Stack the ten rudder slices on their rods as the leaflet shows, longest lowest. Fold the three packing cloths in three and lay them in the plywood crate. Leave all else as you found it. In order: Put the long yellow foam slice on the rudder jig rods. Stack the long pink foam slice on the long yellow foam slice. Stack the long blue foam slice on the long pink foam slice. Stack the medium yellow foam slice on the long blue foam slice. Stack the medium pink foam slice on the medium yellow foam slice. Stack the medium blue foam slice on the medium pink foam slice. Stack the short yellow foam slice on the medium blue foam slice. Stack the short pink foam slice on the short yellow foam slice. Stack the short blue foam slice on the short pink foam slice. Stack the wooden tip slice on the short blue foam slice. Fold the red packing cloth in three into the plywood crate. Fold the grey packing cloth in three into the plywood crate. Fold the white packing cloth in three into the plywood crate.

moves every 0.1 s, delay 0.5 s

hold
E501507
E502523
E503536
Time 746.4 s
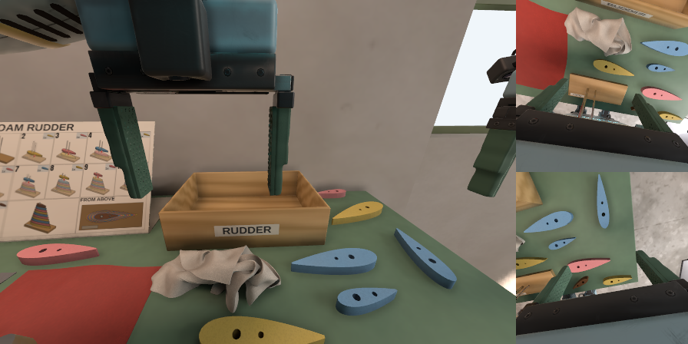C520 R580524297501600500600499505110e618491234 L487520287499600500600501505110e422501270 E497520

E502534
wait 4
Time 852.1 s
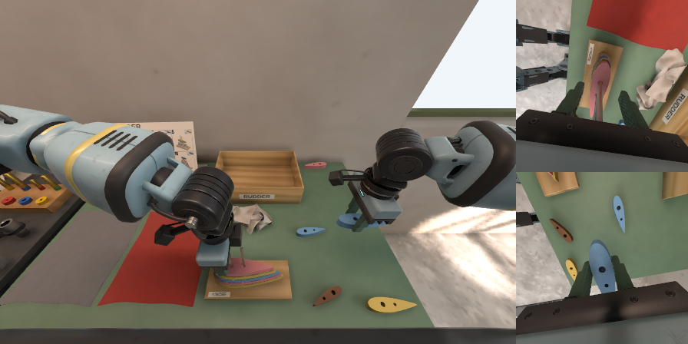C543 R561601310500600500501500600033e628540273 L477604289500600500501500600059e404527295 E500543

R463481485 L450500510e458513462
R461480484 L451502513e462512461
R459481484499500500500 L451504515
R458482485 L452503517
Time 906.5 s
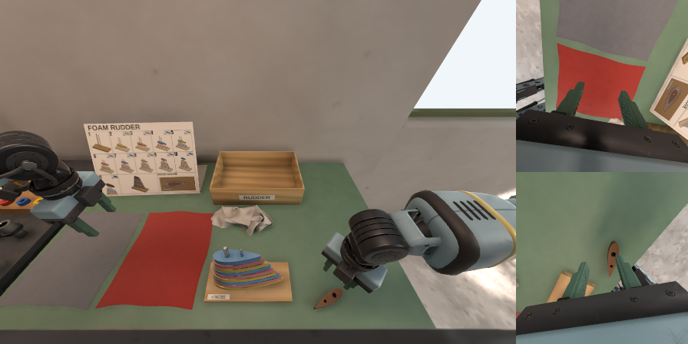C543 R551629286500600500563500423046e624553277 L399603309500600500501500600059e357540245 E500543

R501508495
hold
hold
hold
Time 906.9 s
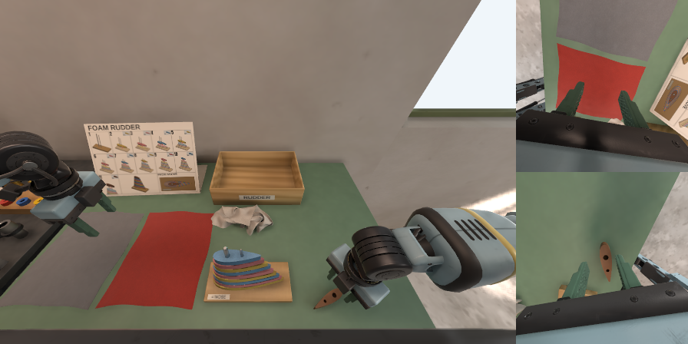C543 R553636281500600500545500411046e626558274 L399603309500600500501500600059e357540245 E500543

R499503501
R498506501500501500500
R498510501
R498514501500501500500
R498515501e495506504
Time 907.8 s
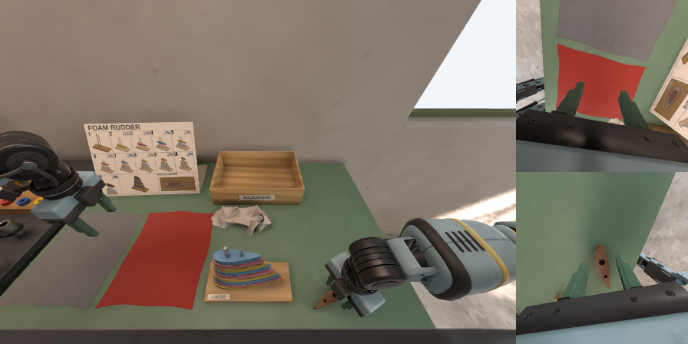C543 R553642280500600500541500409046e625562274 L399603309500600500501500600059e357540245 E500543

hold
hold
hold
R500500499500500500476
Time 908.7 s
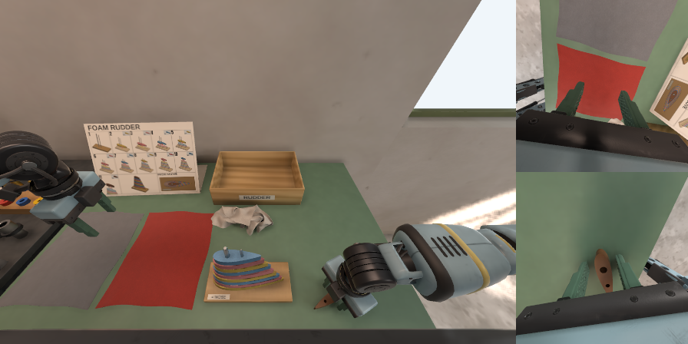C543 R552647280500600500541500409042e624564275 L399603309500600500501500600059e357540245 E500543

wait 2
R500492500
R500482501500499500500
R499475504500494500500
R497472508500488500500
R496475512500484500500
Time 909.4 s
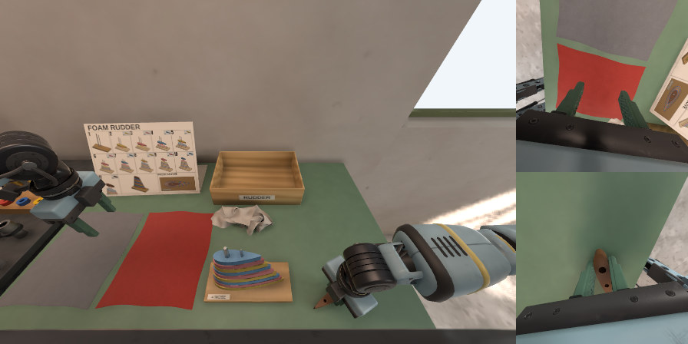C543 R552647280500600500541500409023e624564275 L399603309500600500501500600059e357540245 E500543

R495480513500482500500e495483508
R495484513500482500500e494484508
R495485514500482500500e494486507
R495485514500482500500e495488507
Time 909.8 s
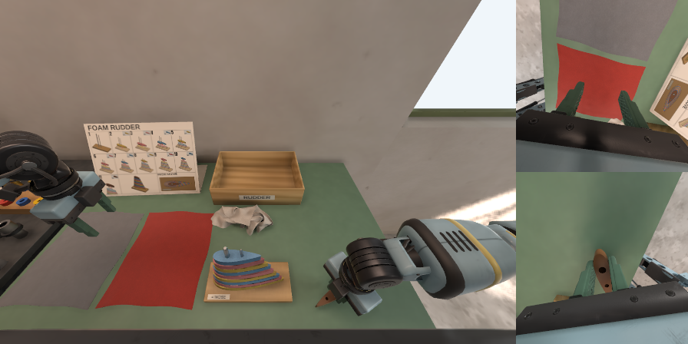C543 R552639281500600500547500412023e625559276 L399603309500600500501500600059e356540245 E500543

R495485513500481500500e496489506
R495484512500481500500e494488506
R494484512500482500500
R494485510500482500500
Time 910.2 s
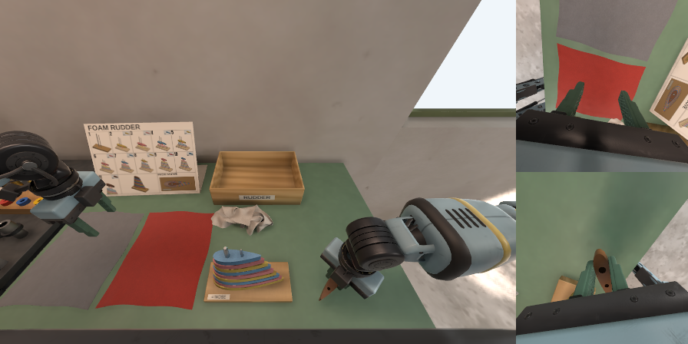C543 R550631287500600500568500427023e623552279 L399603309500600500501500600059e357540245 E500543

R493485509500481500500
R492485508500481500500
R491485507500482500500
R491485507500482500500
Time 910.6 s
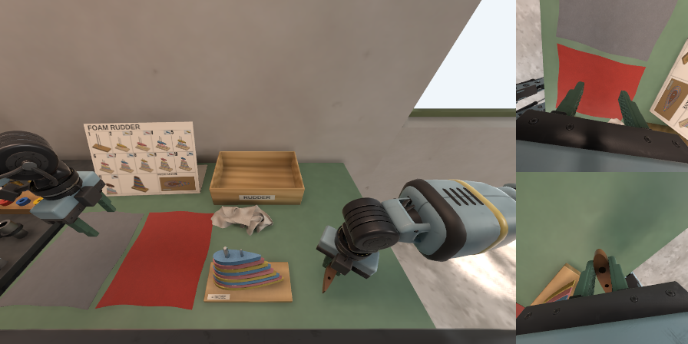C543 R548624293500600500586500449023e620547281 L399603309500600500501500600059e357540245 E500543

R491485506500482500500
R490485504500482500500e492488506
R489485503500481500500
R489485503500481500500
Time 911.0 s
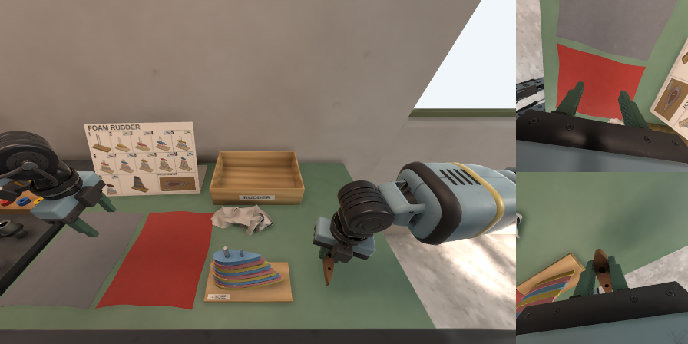C543 R544617296500600500597500474023e618543284 L399603309500600500501500600059e357540245 E500543

R489485503500482500500
R488484502500482500500
R488485501500482500500
R487485500500481501500
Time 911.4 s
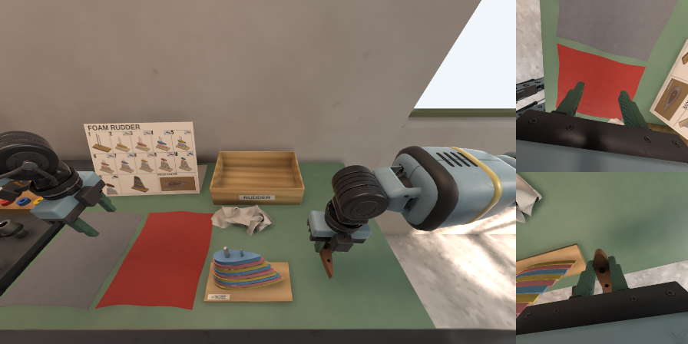C543 R540611298500600500600500502023e614539287 L399603309500600500501500600059e357540245 E500543

R487485500500481500500
R487485500500482500500e488489506
R487485499500482500500e489489505
R487485499500482500500e489491505
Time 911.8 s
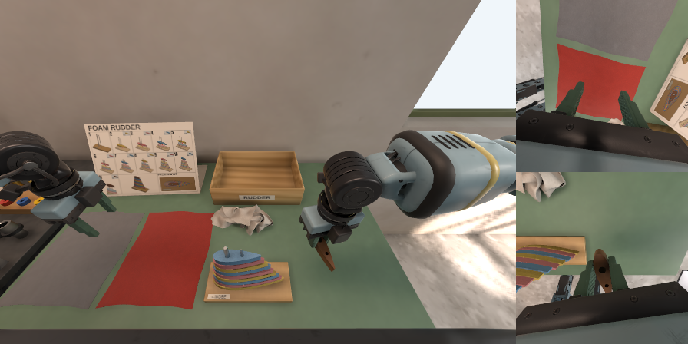C543 R535604299500600500596500529023e609536289 L399603309500600500501500600059e357540245 E500543

R486485499500481500500
R486486499500481500500
R484485499500482501500
R483486498500482500500
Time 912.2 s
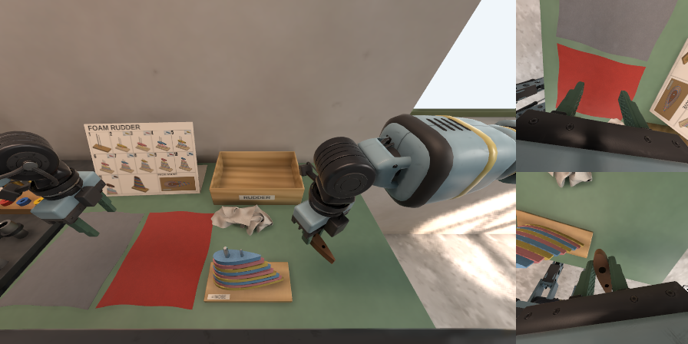C543 R529597299500600500584500554023e605532291 L399603309500600500501500600059e357540245 E500543

R482487498500482500500
R478488497500481500500
R475490496500481500500e475493508
R469492493500482500500e469493509
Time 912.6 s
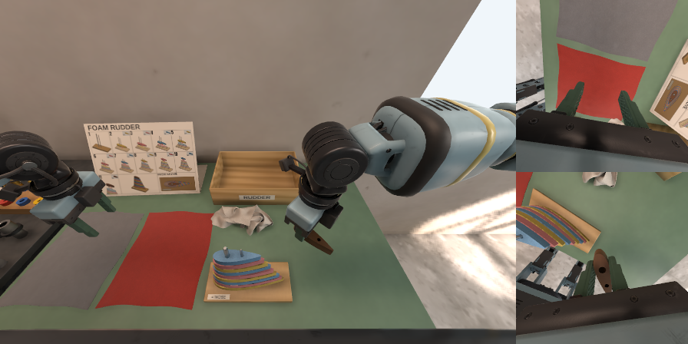C543 R523591299500600500565500576023e599529294 L399603309500600500501500600059e357540245 E500543

R463493491500482500500e463496510
R456497488500483500500e455497510
R451500487500484501500e450498508
R452502487500486501500
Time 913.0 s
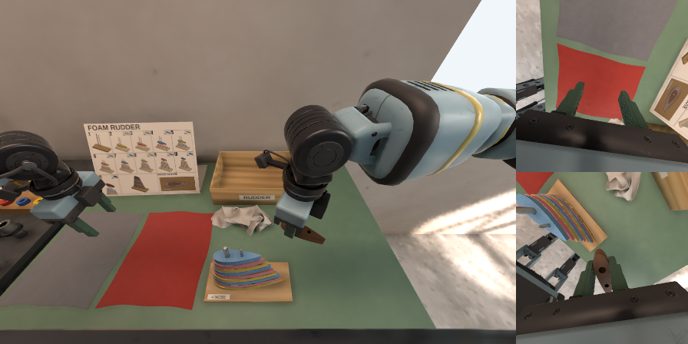C543 R515585298500600500542500591023e590526297 L399603309500600500501500600059e356540245 E500543

R458502488500488500500
R473506492500492500500
R487509496500496501500
R497507499
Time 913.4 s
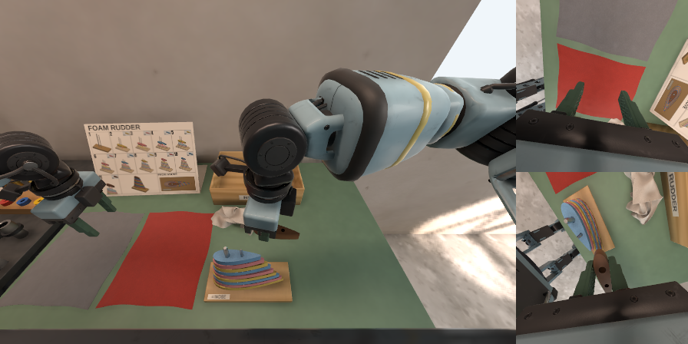C543 R498583293500600500517500599023e571525301 L399603309500600500501500600059e357540245 E500543

R500503500
hold
hold
R499501500
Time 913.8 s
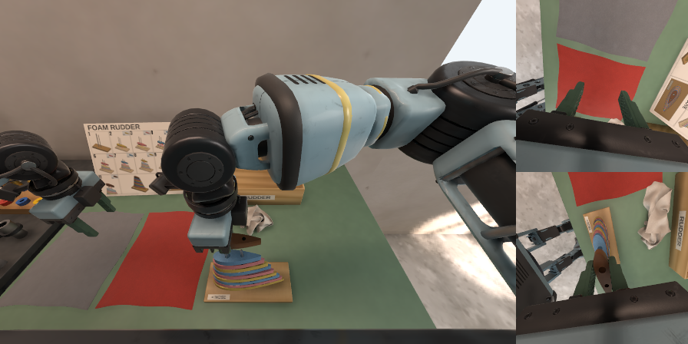C543 R483585289501600500502500600023e558527302 L399603309500600500501500600059e357540245 E500543

R499502499
R499504499
R500505500
R500506500
R500506500
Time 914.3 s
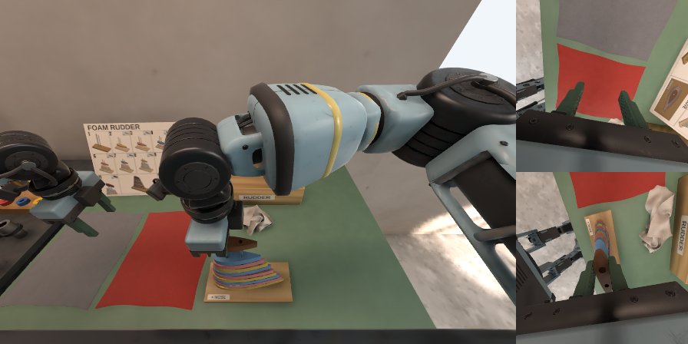C543 R482586289500600500501500600023e558527302 L399603309500600500501500600059e357540245 E500543

R500507500
R500507500
R500507500
R500508500
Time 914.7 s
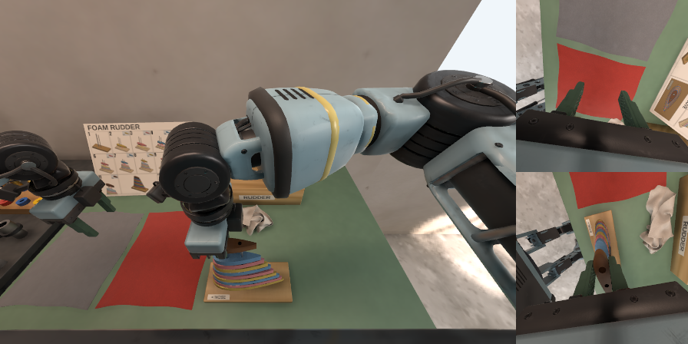C543 R482588289500600500501500600023e557528302 L399603309500600500501500600059e357540245 E500543

R500510500
R500511499
R500509499
R500507500e500501500
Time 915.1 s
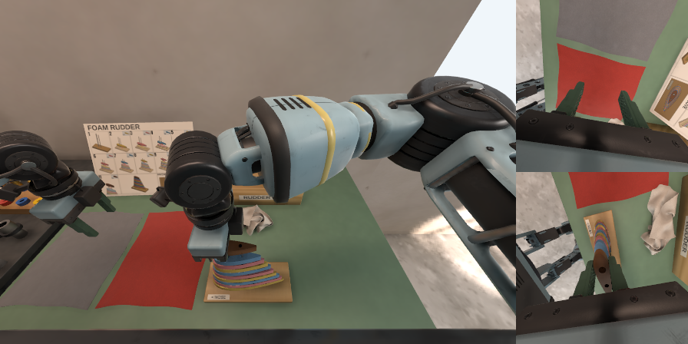C543 R482591289500600500501500600023e557530303 L399603309500600500501500600059e357540245 E500543

Re499498499
hold
hold
hold
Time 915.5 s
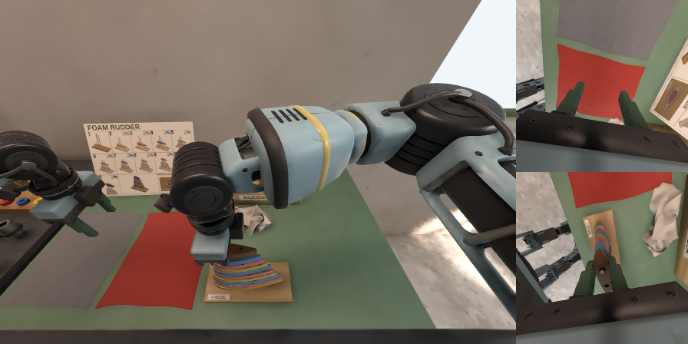C543 R482595288500600500501500600023e557532303 L399603309500600500501500600059e357540245 E500543

R500500500500500500527
hold
hold
hold
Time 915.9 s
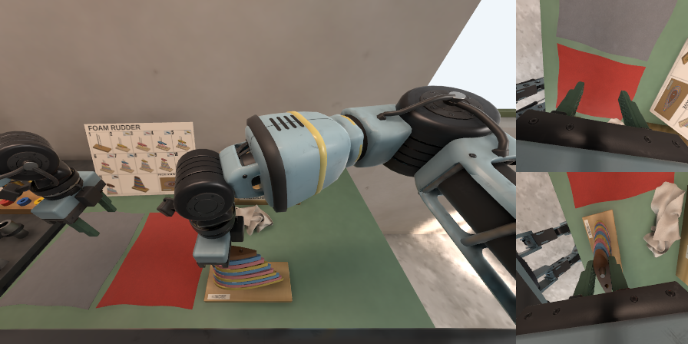C543 R482597289500600500501500600023e557532303 L399603309500600500501500600059e357540245 E500543

hold
hold
R502492500
R505483501
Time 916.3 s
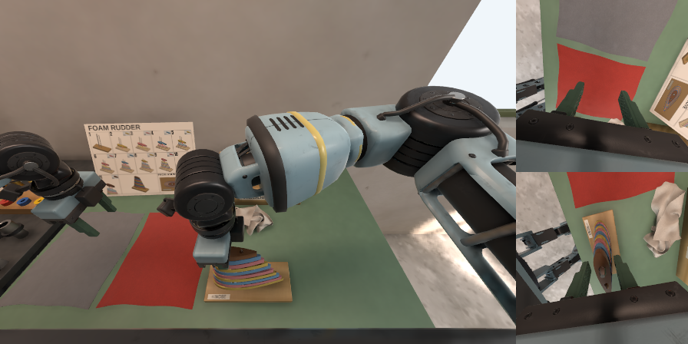C543 R482597289500600500501500600050e557532303 L399603309500600500501500600059e357540245 E500543

R512472502
R520468503
R533475506500499500500
R545487509e545495495
R551494511e552498492
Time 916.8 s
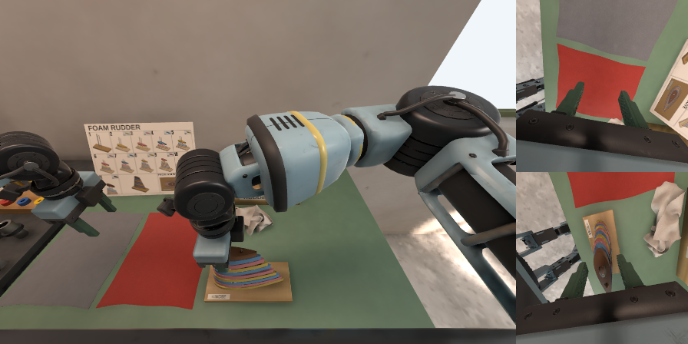C543 R482595289500600500501500600050e558531303 L399603309500600500501500600059e357540245 E500543

R551495511500499500500e552501489
R546495510e547502487
R541496509e540503486
R530496507
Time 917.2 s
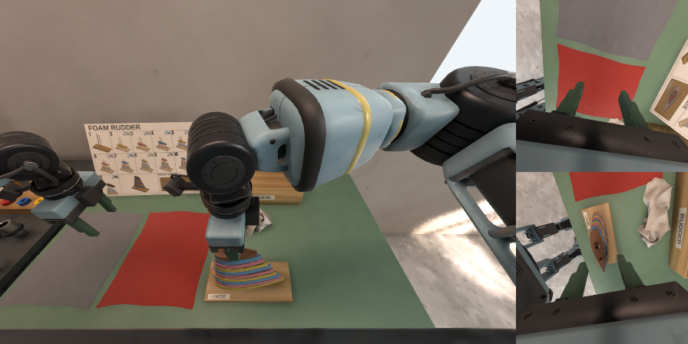C543 R493584291500600500501500600050e573526302 L399603309500600500501500600059e357540245 E500543

R519499504
R509500502
hold
hold
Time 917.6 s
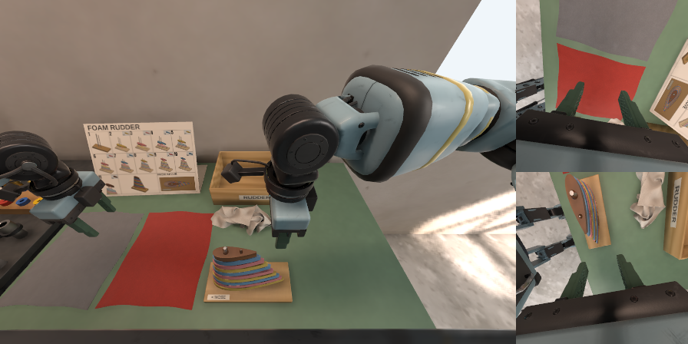C543 R514581295499600500500500600050e593526296 L399603309500600500501500600059e356540245 E500543

hold
B501501500
B501504500
B503508500
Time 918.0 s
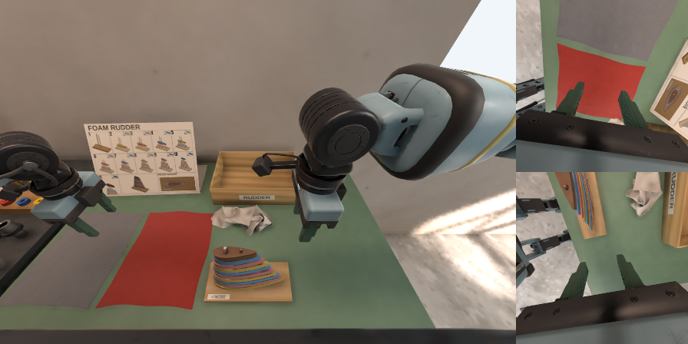C543 R522581297499600500500500600050e599528294 L399603309500600500501500600059e357540245 E500543

B504513500
B506517500
B507521500
B508524500
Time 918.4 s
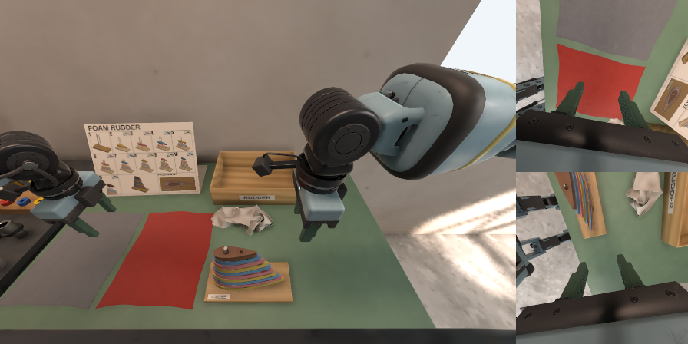C543 R521581297500600500500500600050e598527294 L398603309500600500501500600059e356540245 E500543

B509527500
B510530501
B510533501
B511535500
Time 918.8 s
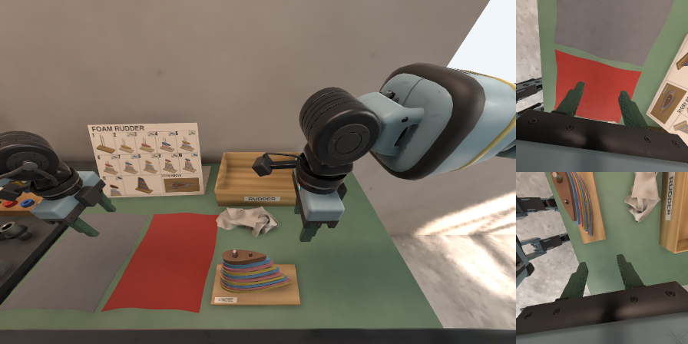C543 R521581297500600500500500600050e598527294 L399603309500600500501500600059e356540245 E500543

B512537500
B513538500
B513538500
B512538500
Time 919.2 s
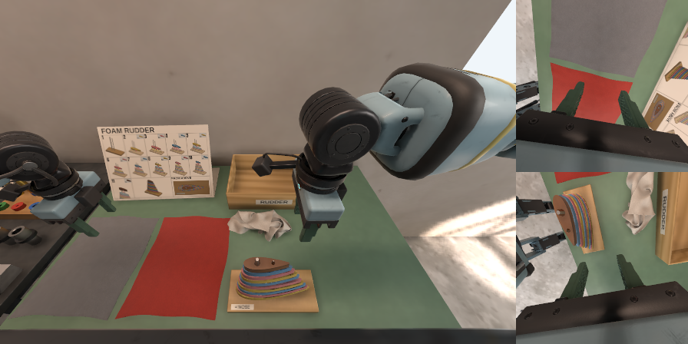C543 R521581297500600500500500600050e598527294 L399603309500600500501500600059e356540245 E500543

B512538500
B512537501
B512536501
B511534500
